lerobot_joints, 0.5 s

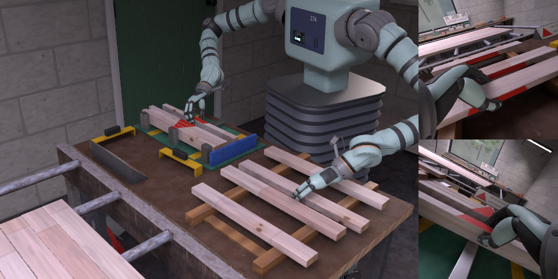R joints 45 61 -77 114 0 -39 118, 455 -131 57, 19 43 -88, 94 18 29, 20, tips 12 22 104, 17 54 105, 4 54 105. L joints -16 61 -4 104 80 -27 32, 387 410 41, 20 -51 -83, -96 -29 -6, 40, tips 13 -13 104, 18 -65 105, 4 -66 105. Torso joints 282. Base. Camera 1069 1178 705, -41 -80 -45, -89 45 1
{"right_j1.pos": 45.0, "right_j2.pos": 60.8, "right_j3.pos": -76.9, "right_j4.pos": 113.7, "right_j5.pos": 0.0, "right_j6.pos": -38.6, "right_j7.pos": 118.3, "right_grip.pos": 24, "right_thumb_x.pos": 11.6, "right_thumb_y.pos": 21.8, "right_thumb_z.pos": 104.2, "right_index_x.pos": 17.1, "right_index_y.pos": 54.1, "right_index_z.pos": 105.3, "right_middle_x.pos": 3.8, "right_middle_y.pos": 53.8, "right_middle_z.pos": 105.2, "left_j1.pos": -16.3, "left_j2.pos": 61.0, "left_j3.pos": -3.8, "left_j4.pos": 104.0, "left_j5.pos": 79.6, "left_j6.pos": -27.3, "left_j7.pos": 32.4, "left_grip.pos": 50, "left_thumb_x.pos": 12.9, "left_thumb_y.pos": -12.6, "left_thumb_z.pos": 104.4, "left_index_x.pos": 17.7, "left_index_y.pos": -65.4, "left_index_z.pos": 105.4, "left_middle_x.pos": 3.6, "left_middle_y.pos": -65.8, "left_middle_z.pos": 105.2, "t1.pos": 282.2, "forward.pos": 0.0, "left.pos": 0.0, "turn_left.pos": 0.0}

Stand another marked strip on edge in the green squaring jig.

{"right_j1.pos": 32.1, "right_j2.pos": 54.4, "right_j3.pos": -68.4, "right_j4.pos": 114.7, "right_j5.pos": -20.8, "right_j6.pos": -52.2, "right_j7.pos": 125.7, "right_grip.pos": 59, "right_thumb_x.pos": 12.3, "right_thumb_y.pos": 9.3, "right_thumb_z.pos": 104.1, "right_index_x.pos": 17.1, "right_index_y.pos": 70.0, "right_index_z.pos": 105.3, "right_middle_x.pos": 3.8, "right_middle_y.pos": 68.9, "right_middle_z.pos": 105.2, "left_j1.pos": -16.3, "left_j2.pos": 61.3, "left_j3.pos": -3.8, "left_j4.pos": 104.0, "left_j5.pos": 79.9, "left_j6.pos": -27.4, "left_j7.pos": 32.6, "left_grip.pos": 26, "left_thumb_x.pos": 17.0, "left_thumb_y.pos": -53.5, "left_thumb_z.pos": 89.4, "left_index_x.pos": 16.7, "left_index_y.pos": -38.1, "left_index_z.pos": 97.3, "left_middle_x.pos": 4.1, "left_middle_y.pos": -51.0, "left_middle_z.pos": 101.1, "t1.pos": 281.6, "forward.pos": -0.1, "left.pos": 0.0, "turn_left.pos": 0.0}
